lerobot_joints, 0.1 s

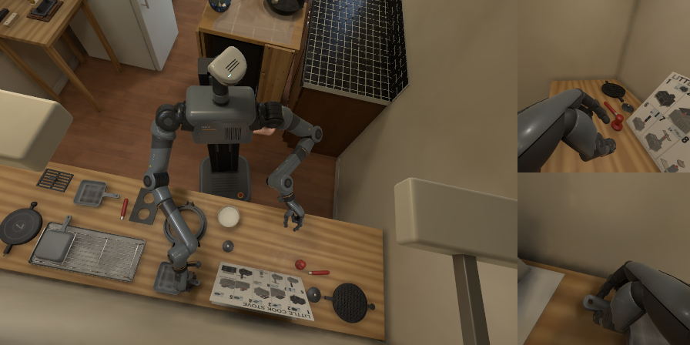R joints 39 26 -37 67 22 -55 72, 738 -167 52, 10 36 -93, 89 -45 -8, 8, tips 15 27 123, 25 58 124, 6 44 70, -13 40 61. L joints -6 57 -22 134 -6 -77 135, 529 305 201, 67 -26 -70, -36 -93 1, 15, tips 17 -25 124, 25 -68 125, 6 -44 75, -13 -40 67. Torso joints 695. Base. Camera 696 10 1336, -36 13 -92, 8 99 11
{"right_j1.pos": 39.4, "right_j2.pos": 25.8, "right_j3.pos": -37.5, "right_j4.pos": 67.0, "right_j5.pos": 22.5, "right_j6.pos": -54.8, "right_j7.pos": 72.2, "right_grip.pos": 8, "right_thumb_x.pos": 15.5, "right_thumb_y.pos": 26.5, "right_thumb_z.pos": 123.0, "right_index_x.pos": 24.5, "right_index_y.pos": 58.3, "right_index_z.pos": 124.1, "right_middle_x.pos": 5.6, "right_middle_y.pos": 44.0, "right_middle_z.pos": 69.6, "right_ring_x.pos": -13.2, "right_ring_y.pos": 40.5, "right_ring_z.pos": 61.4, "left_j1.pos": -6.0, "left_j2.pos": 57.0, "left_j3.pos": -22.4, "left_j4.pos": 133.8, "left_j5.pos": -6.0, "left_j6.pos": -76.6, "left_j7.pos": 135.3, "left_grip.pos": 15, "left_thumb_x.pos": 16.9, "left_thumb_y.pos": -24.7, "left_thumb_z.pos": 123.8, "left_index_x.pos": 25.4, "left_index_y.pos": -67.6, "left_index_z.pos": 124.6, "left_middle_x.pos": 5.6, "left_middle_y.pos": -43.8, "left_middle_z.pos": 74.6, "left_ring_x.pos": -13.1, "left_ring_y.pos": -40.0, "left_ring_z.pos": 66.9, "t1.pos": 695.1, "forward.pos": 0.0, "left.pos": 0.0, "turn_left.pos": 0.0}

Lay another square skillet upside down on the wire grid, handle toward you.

{"right_j1.pos": 37.6, "right_j2.pos": 29.4, "right_j3.pos": -33.8, "right_j4.pos": 73.9, "right_j5.pos": 26.1, "right_j6.pos": -57.2, "right_j7.pos": 70.3, "right_grip.pos": 0, "right_thumb_x.pos": 21.5, "right_thumb_y.pos": 60.5, "right_thumb_z.pos": 109.9, "right_index_x.pos": 22.5, "right_index_y.pos": 27.3, "right_index_z.pos": 106.1, "right_middle_x.pos": 5.6, "right_middle_y.pos": 44.1, "right_middle_z.pos": 66.6, "right_ring_x.pos": -13.2, "right_ring_y.pos": 40.4, "right_ring_z.pos": 59.4, "left_j1.pos": -6.0, "left_j2.pos": 57.0, "left_j3.pos": -22.4, "left_j4.pos": 133.8, "left_j5.pos": -6.1, "left_j6.pos": -76.7, "left_j7.pos": 135.3, "left_grip.pos": 15, "left_thumb_x.pos": 17.0, "left_thumb_y.pos": -24.7, "left_thumb_z.pos": 123.8, "left_index_x.pos": 26.1, "left_index_y.pos": -68.3, "left_index_z.pos": 124.4, "left_middle_x.pos": 5.6, "left_middle_y.pos": -43.8, "left_middle_z.pos": 73.8, "left_ring_x.pos": -13.3, "left_ring_y.pos": -39.9, "left_ring_z.pos": 67.1, "t1.pos": 695.3, "forward.pos": 0.0, "left.pos": 0.0, "turn_left.pos": 0.0}
